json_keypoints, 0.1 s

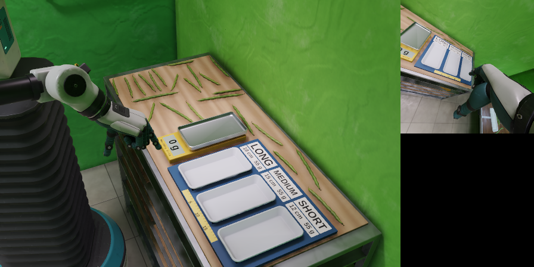R 450 -393 305, 1 -4 -100, 99 13 1, 72, tips 15 -12 123, 15 106 124, 6 43 74, -10 40 66, -21 39 60. Base. Camera 575 -1122 966, 3 76 -65, 100 -4 0
{"arm": {"points": [448.4, -388.5, 425.2, 404.5, -399.0, 304.9, 495.4, -386.9, 305.7], "thumb": [15.1, -12.3, 123.0], "index": [15.4, 105.5, 123.8], "middle": [6.0, 43.4, 74.3], "ring": [-9.8, 39.9, 66.3], "little": [-21.5, 39.0, 59.8]}, "base": [0.0, 0.0, 0.000]}

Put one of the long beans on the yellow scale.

{"arm": {"points": [443.9, -389.1, 402.7, 402.3, -400.9, 281.8, 492.8, -388.0, 284.0], "thumb": [14.9, -12.0, 123.1], "index": [15.6, 105.6, 124.2], "middle": [6.0, 43.4, 74.2], "ring": [-9.8, 40.0, 66.1], "little": [-21.3, 39.0, 59.8]}}
